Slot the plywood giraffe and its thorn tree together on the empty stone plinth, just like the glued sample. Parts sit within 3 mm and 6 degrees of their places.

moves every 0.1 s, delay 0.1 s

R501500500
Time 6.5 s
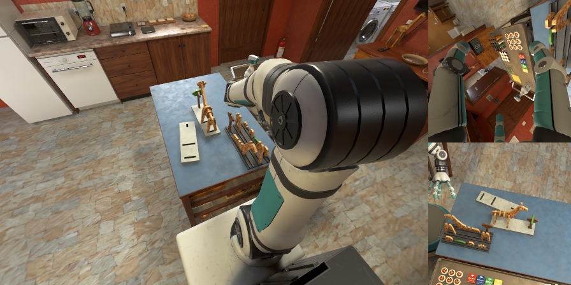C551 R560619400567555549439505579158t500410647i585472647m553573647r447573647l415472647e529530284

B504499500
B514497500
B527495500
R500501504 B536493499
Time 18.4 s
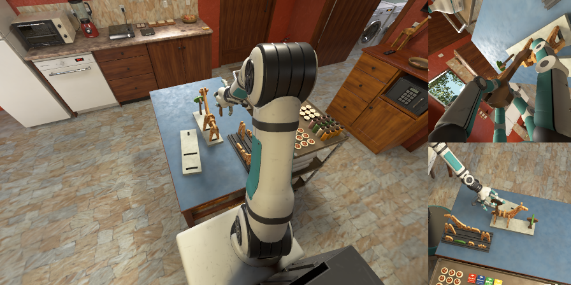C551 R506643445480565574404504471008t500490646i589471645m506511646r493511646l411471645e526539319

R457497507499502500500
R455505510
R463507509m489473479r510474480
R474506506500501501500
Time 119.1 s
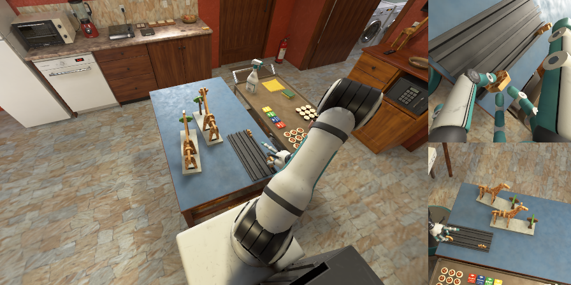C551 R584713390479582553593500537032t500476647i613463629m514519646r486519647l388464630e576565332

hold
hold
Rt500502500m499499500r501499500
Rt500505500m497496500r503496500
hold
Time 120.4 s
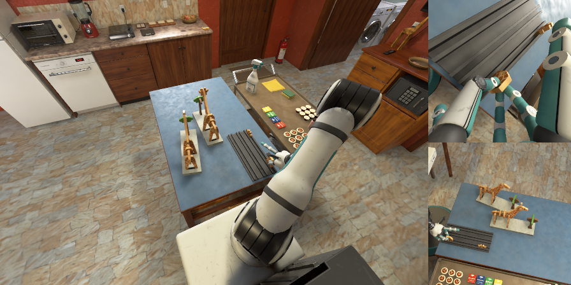C551 R584713391479582553593500537011t500486648i613463629m508511648r493511648l388464630e576566332

Rt500530476i494502505m485478479r515478479l506502505
Rt500531474i493502506m484477479r516476478l506502505
R499495500i494502505l506502505
R499490499i494502505l506502505
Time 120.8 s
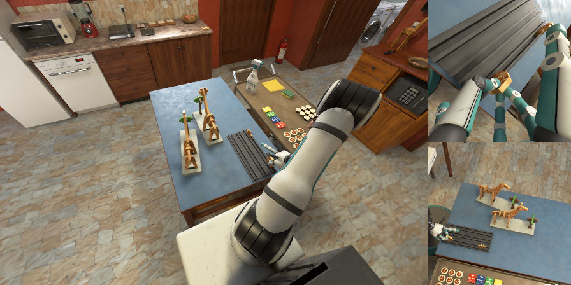C551 R584713391479582553593500537007t500489645i607465634m506510645r494510646l393466634e576566332

R500487499t500530476i494502505r514476479l506502504
R500488499i494502504m486477480l506502504
R499490499i497501502l507502504
R499493499m486476480l507502504
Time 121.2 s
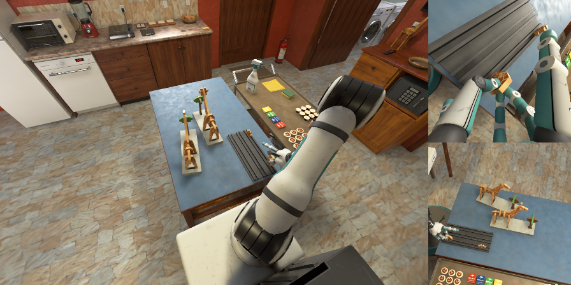C551 R584709391479582553593500537007t500489645i600467640m506510645r494510646l401468639e575562330

Ri497501502l507502504
R500498499l507502504
hold
hold
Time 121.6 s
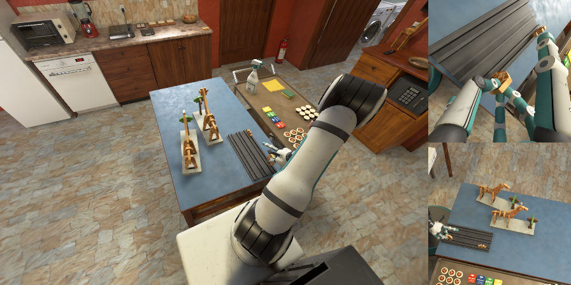C551 R584708391479582553593500537007t500489645i597468642m506510645r494510646l409470644e574561329

hold
R497496501
R494493502501498500500
R485489504502494500500m487476480r513475479
R475485507502491500500
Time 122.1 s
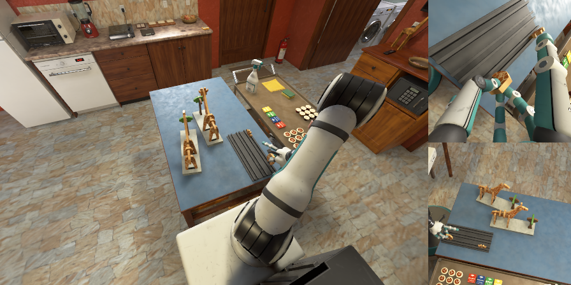C551 R583706391478582553593500538007t500489645i597468642m506510645r494510646l410471645e573560329

R464482510503488500500
R456480510504485501500
R451481508504483501500
R450481506503482501500
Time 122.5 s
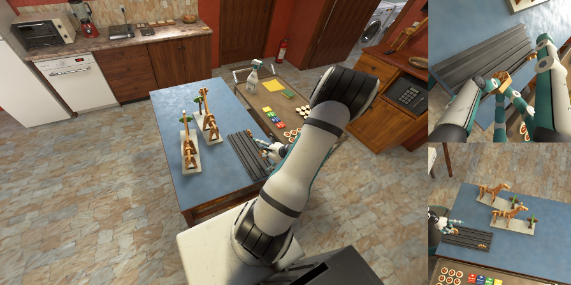C551 R569699395469579552585498553007t500489645i597468642m506510645r494510646l410471645e566556330

R450481504503482501500
R450480502504482502500
R450481502504482502500
R451481503503483501500
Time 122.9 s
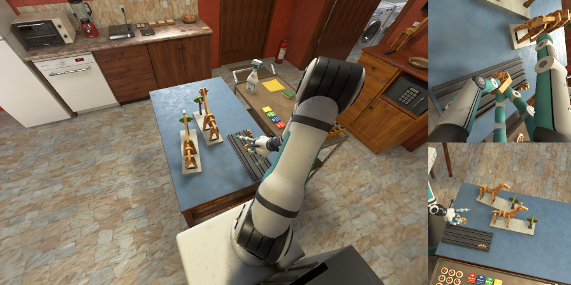C551 R545690397454576545566496575007t500489645i597468642m506510645r494510646l410471645e554550330

R451481506502483501500m488475480r512474479
R451480509501483501500
R451481509501483500500
R451480508501483500500
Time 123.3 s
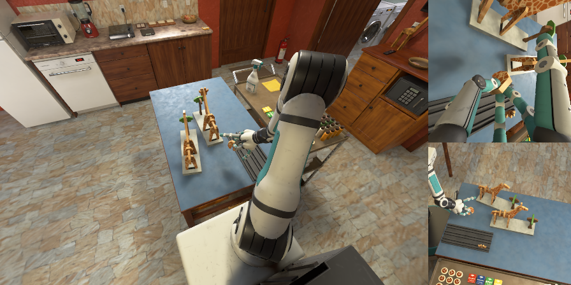C551 R526684399444575536548494587007t500489645i597468642m506510645r494510646l410471645e546548329

R451480505500484500500
R451480503500484499500
R450481502500484499500
R449481501500484499500
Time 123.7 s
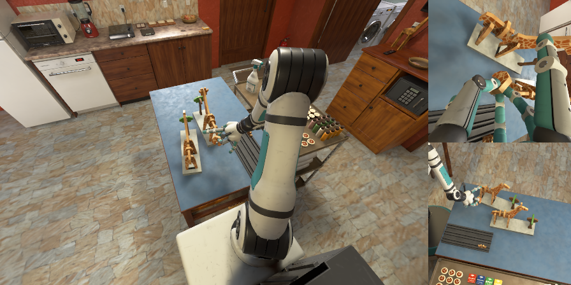C551 R502675402438576520523493597007t500489645i597468642m506510645r494510646l410471645e534545328

R449484502499483498500
R449487503498484497500
R451491504497485496500
R455493503497486496500
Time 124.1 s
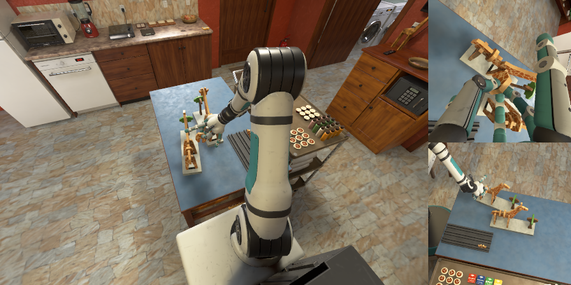C551 R483669403438578505502495600007t500489645i597468642m506510645r494510646l410471645e527546330

R465498501497489496500
R477501500498493497500m489475480r511474479
R489503500
R497503499
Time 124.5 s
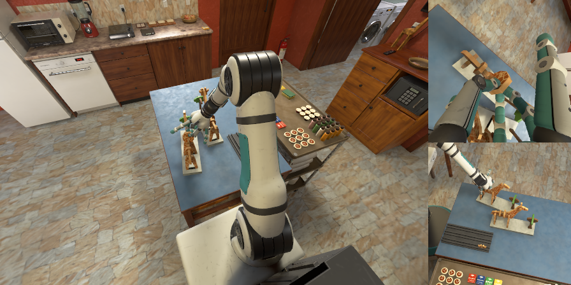C551 R467669403444582492485500599007t500489645i597468642m506510645r494510646l410471645e519550333

hold
hold
hold
hold
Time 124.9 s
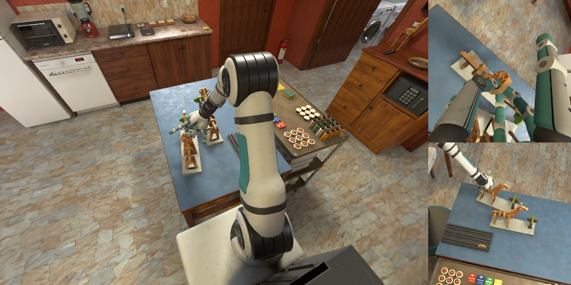C551 R467670403444582492485499599007t500488645i597468642m506510645r494510646l410471645e519550334

hold
R501499500500499500500
hold
R501499499m490475481r510473479
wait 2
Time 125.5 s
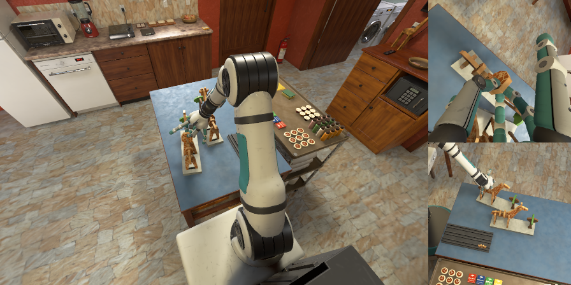C551 R467670403444582491484500599007t500488645i597468642m506510645r494509646l410471645e519551334

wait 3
R502499499
hold
R502499499
hold
hold
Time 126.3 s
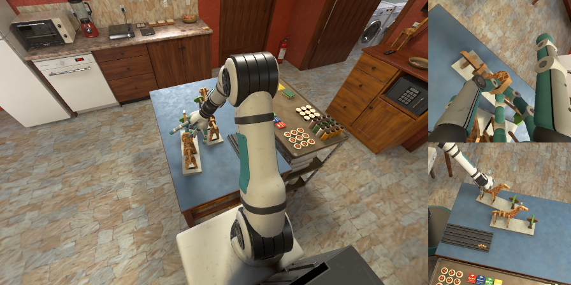C551 R467670403444582491484500599007t500488645i597468642m506510645r494509646l410471645e519550334

hold
R502499499500499500500
R502500499
R502502500500499500500
R501504500
R501505499t501530476m491475481r509473479
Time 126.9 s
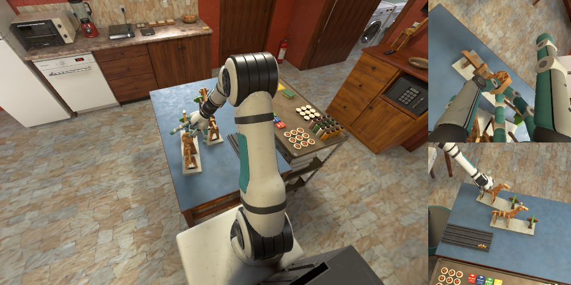C551 R468671403444582490483500598007t500488645i597468642m506510645r494509646l410471645e519551335

R501505499
R501505499
R501505499
R501505499
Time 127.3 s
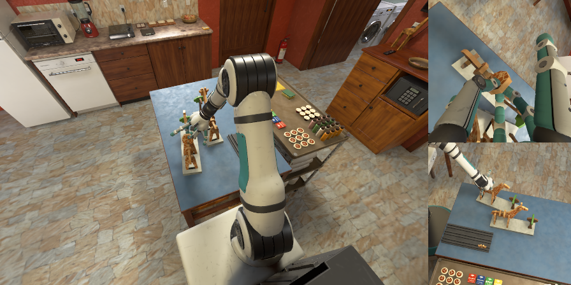C551 R468673403444582490483500598007t500488645i597468642m506510645r494509646l410471645e518552336

R501505499
R501504499
R501504499
R501505499
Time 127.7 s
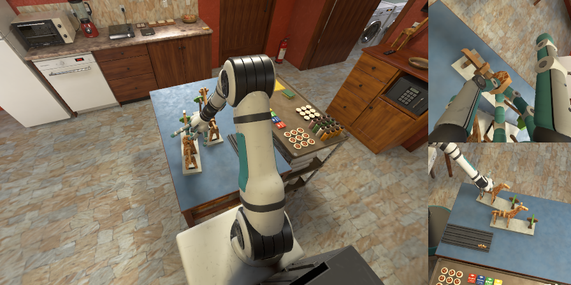C551 R468675403444582490483500598007t500488645i597468642m506510645r494509646l410471645e518553337

R501505499
R501505499
R501505499
R501505500
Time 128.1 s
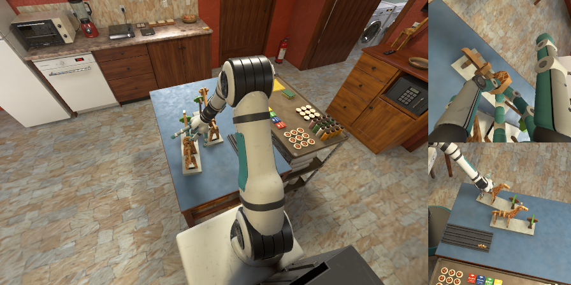C551 R468678403444582490483500598007t500488645i597468642m506510645r494509646l410471645e518554338

R501504500t501530476m492475482r508473480
R501504499
R501505499
R501505499
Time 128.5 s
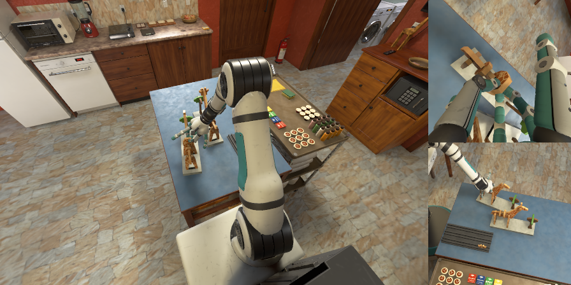C551 R468680403444582490483500598007t500488645i597468642m506509645r493509646l410471645e518556340

R501505499
R501505499
R501504499
R501502500
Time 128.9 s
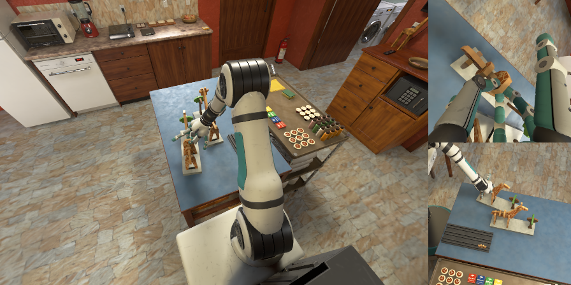C551 R468683403444582490483500598007t500488645i597468642m506509645r493509646l410471645e517557341

hold
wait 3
Rt500517489m495487492r506487491
R501499499t500500499m500499500r500499500
Rt500499500m500501500r499500500
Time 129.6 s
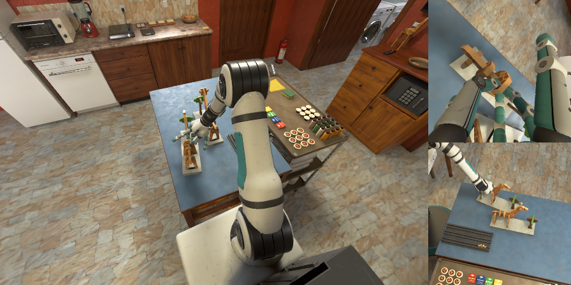C551 R468684403444582490483500598007t500488646i597468642m506510645r493509646l410471645e517557341

Rm501501500r499500500
Rt500501499r499500499
Rt500500499m501500499r499501499
Rm501501499
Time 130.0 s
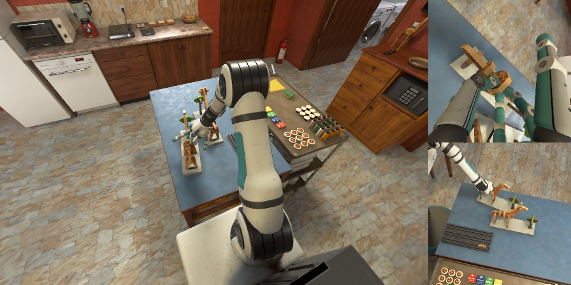C551 R468684403444582490483500598012t500485646i597468642m507512646r492511646l410471645e517557341

Rt500500499
hold
hold
hold
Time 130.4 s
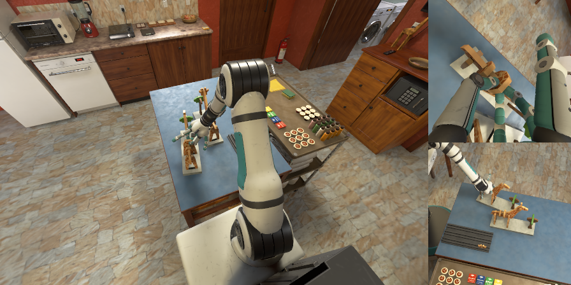C551 R468684403444582490483500598014t500485645i597468642m508512645r492512646l410471645e517557341

R502496499
R503492500
R506487501501499500500
R509485502502499500500t500499501i507498495m501500501r499501501l489497494
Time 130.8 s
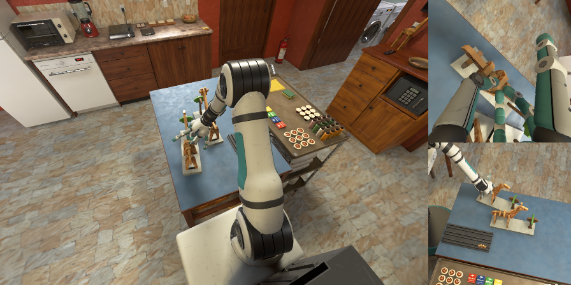C551 R468682403444582490483500598014t500485645i597468642m508512645r492512646l410471645e518557340

R516488506504497499500i509497493m501501501l487496492
R523493511506494498500t500496501i510497493m503503501r497503501l484495489
R532502517508490498500t500494501i510497492m504505501r496505501l488496491
R538509520510488497500i508498493r497505500l490497492
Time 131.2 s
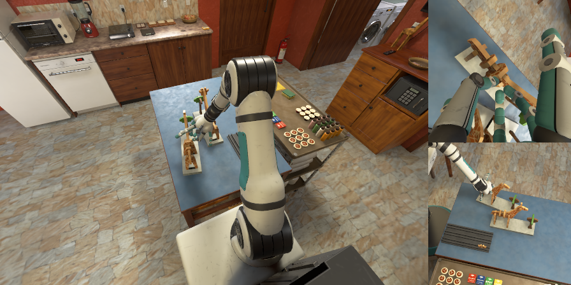C551 R476678407446584493476493597018t500483646i606465635m510514646r490514647l397467637e522555340

R543514520511487496500
R544515519512487496500i504499496r499502500l495498496
R545515517512486496500i502499498
R546514516511486495500
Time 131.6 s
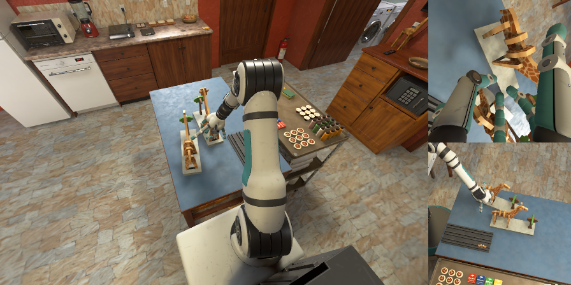C551 R494684416451587497457479588027t500478647i609465633m513518647r487518647l388464630e529560344

R545514515510486495500
R543514513510486495500
R537513510511487494500i504499496
R530511509512487494500
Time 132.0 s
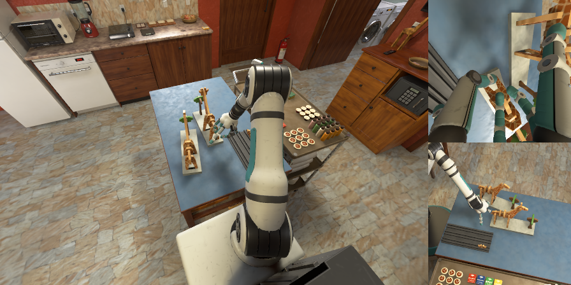C551 R512691422457590500438471573028t500478647i608465633m513518647r487518647l387463629e535564348

R523509507512487494500i503499498
R519508507512488494500
R517506506512488494500i504499496
R516506506511487493500i503499497
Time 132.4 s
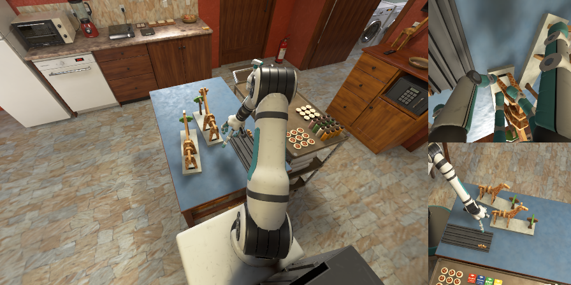C551 R522695426464593509423465554028t500478647i610464632m513518647r487518647l387463629e538565348

R516505506511487493500
R516506505511487493500
R517505505510487492500
R517505505510488492500
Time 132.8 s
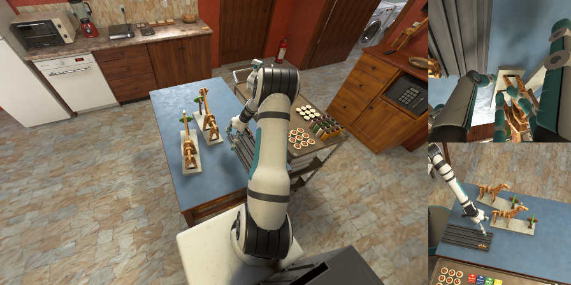C551 R529698429471594517411466532028t500478647i612464630m513518647r487518647l387463629e539565348

R518504506510488492500
R519504506509487491500
R520505509509486492500
R521506513509486493500
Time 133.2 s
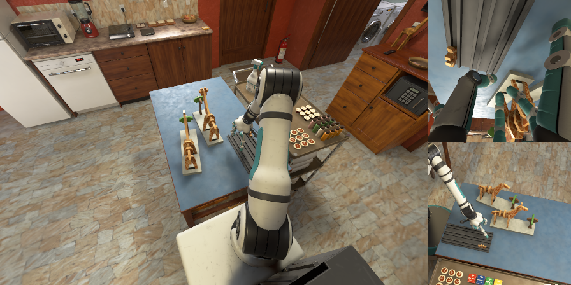C551 R536700432477594524404473513028t500478647i612464629m513518647r487518647l387463629e541566348

R524507516509486493500
R526506519510486493500
R527507519510486494500
R528507518509486493500
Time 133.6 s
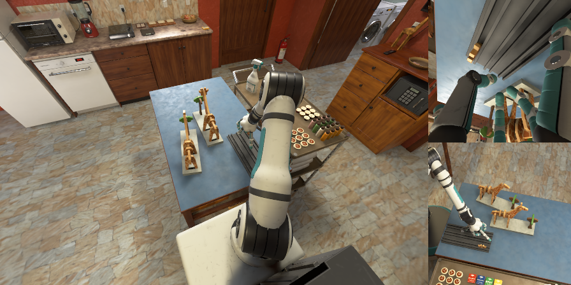C551 R546703440480593532402483489028t500478647i612464629m513518647r487518647l387463629e545570351

R527508516508487493500
R525508514508489493500
R519508511506492494500
R513507507504494496500
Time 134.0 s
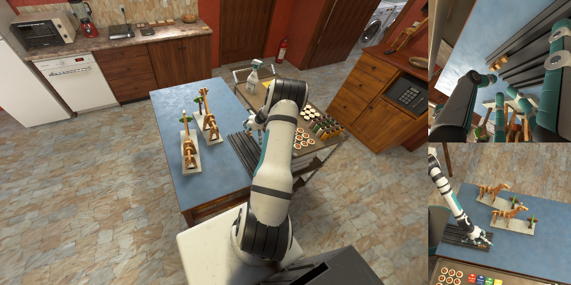C551 R559707448482590540406496467028t500478647i612464629m513518647r487518647l387463629e551578354

R506506503503497498500
R501504501
hold
hold
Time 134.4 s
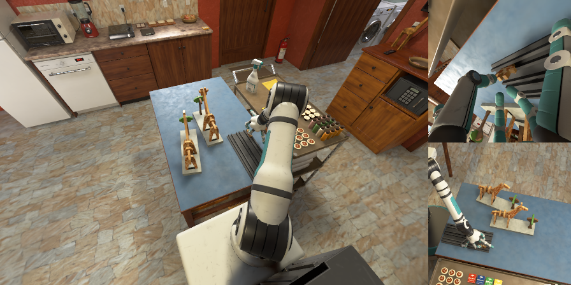C551 R561710450483589543407500463028t500478647i612464629m513518647r487518647l387463629e552581355

hold
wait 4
R499499498
hold
hold
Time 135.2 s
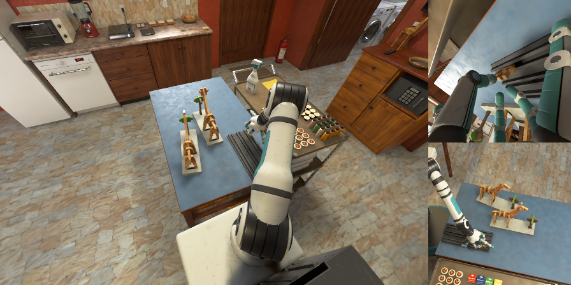C551 R561710450483589543407500463028t500478647i612464629m513518647r487518647l387463629e552581355

hold
R498509501
R498519503
R498520502
R498512502
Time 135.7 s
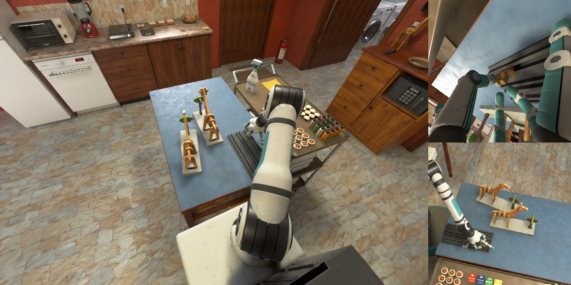C551 R560716451483589542407500463028t500478647i612464629m513518647r487518647l387463629e552586357

R498506500500500500500
R499503499
hold
R500499499
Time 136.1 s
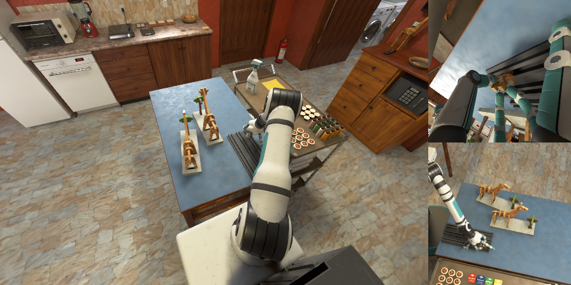C551 R560718451483589542407500463028t500478647i612464629m513518647r487518647l387463629e552587358

Rt500502500m499498500r501498500
Rt500505500m497496500r503496500
Rt500505500m497496500
Rt500506500m497495500r503495500
Rt500505500m497495500r503495500
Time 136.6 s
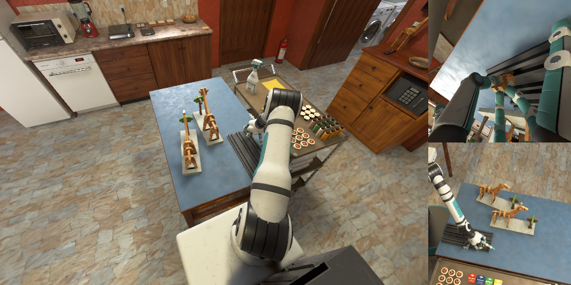C551 R560718451483589542407500463018t500484647i612464629m510514647r490514647l387463629e552587358

Rt500506500m497495500r503495500
Rt500506500m496495500r504495500
Rt500501499m499499499r502497499
Rt500513491i498501502m492489492r507490492l501501501
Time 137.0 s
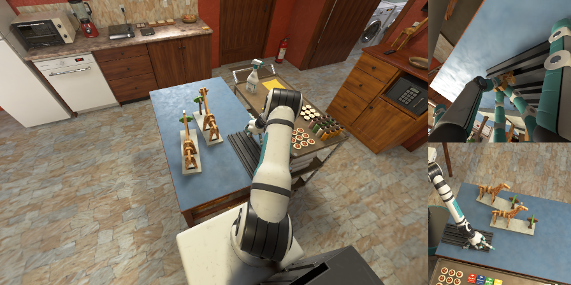C551 R560718451483589542407500463011t500487648i612464629m508511648r492511648l387463629e552587358

Rt500525481i494502505m486481483r513481484l504502504
R500498499t500533473m483475477r517476477l507502506
R500494499t500531475i494502505m484477479r516477479
R500490499i494502505m485477480l506502505
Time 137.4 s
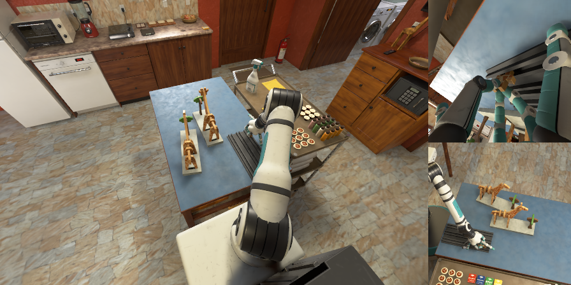C551 R560718451483589542407500463005t500490645i607465634m506509646r494509646l392465633e552587358

R500487499t500529476i494502505l506502505
R499487499i494502504r515477479l506502505
R499490499i494502504l505502504
R499493499i493502504l503501502
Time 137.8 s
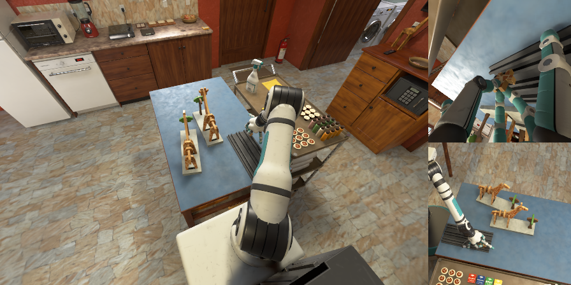C551 R560713452483589542407500463005t500490645i600468640m506509646r494509645l399467639e552584357

R500496498i493502504
hold
Ri495502503m486476479
hold
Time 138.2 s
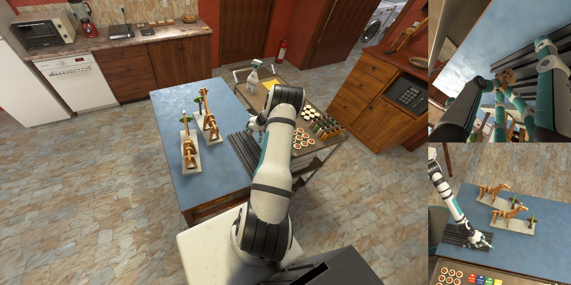C551 R560712451483589542407500463005t500490645i593470643m506509646r494509645l403469642e552583356

hold
R498495500500499500500
R496491500500498500500i499500500r514476479
R489484501501495500500
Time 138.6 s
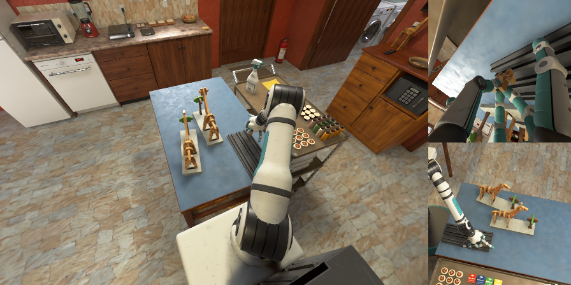C551 R560711452483589542407500462005t500490645i591471645m506509645r494509645l403469642e552583356

R481477501501492500500
R473470502501489501500i499500500m486476480
R467466502501486501500
R464465501501485501500
